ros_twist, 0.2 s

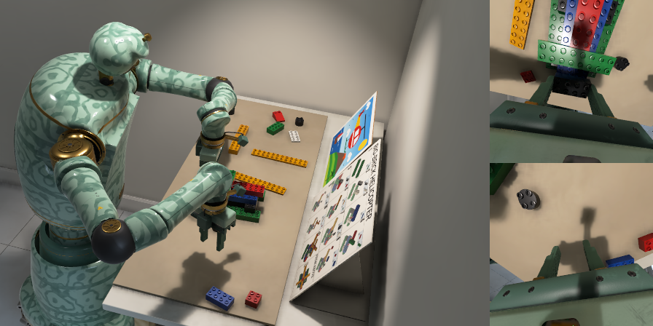R 482 -279 68, 1 -1 -100, 84 -54 1, 43. L 450 -51 101, 0 0 -100, -12 -99 0, 62. Base. Camera 569 -1273 1084, -2 80 -60, 99 7 7

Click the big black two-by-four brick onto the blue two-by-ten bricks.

right_twist: {linear: {x: 0.000, y: 0.000, z: 0.000}, angular: {x: 0.00, y: 0.00, z: 0.00}}
right_gripper: {position: 0.043}
left_twist: {linear: {x: 0.001, y: 0.000, z: -0.003}, angular: {x: -0.02, y: -0.01, z: 0.01}}
left_gripper: {position: 0.052}
cmd_vel: {linear: {x: 0.000, y: 0.000}, angular: {z: 0.00}}
